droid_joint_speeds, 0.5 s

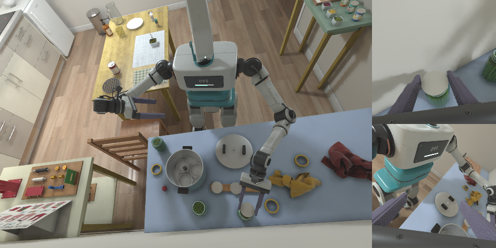R joints 71 51 -23 95 -41 114 -64, 332 -209 421, -34 73 -59, 76 58 29, 128. L joints 51 38 -43 86 -140 55 22, 718 244 159, 78 -17 -60, -21 -98 0, 64. Torso joints 367. Base. Camera 784 147 1161, -44 -23 -87, -15 97 -19

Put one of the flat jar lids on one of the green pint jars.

[0.00, 0.00, 0.00, 0.00, 0.00, 0.00, 0.00, 0.00, -0.01, -0.07, -0.03, -0.13, -0.03, -0.10, -0.04, 0.54, 0.000, 0.000, 0.000, 0.000]
